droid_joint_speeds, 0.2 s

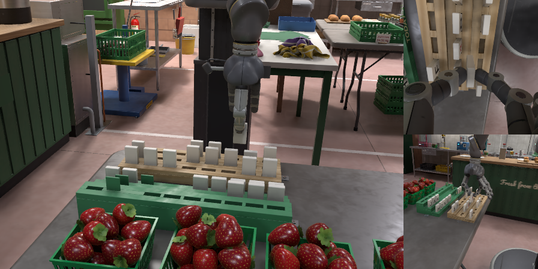R joints -65 69 -50 123 79 52 112, 457 125 135, 2 0 -100, -100 -3 -2, 8, tips 0 -17 176, 30 112 167, 0 14 178, -30 114 166. Torso joints 925. Base. Camera 1423 217 500, -91 -18 -38, -20 98 2

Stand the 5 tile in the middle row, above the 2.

[0.51, -0.01, -0.15, -0.25, -0.37, 0.16, -0.21, 1.00, 0.000, 0.000, 0.000, 0.000, 0.000, 0.000, 0.000, 0.000, 0.000, 0.000, 0.000, 0.000, 0.000, 0.000, 0.000, 0.00]
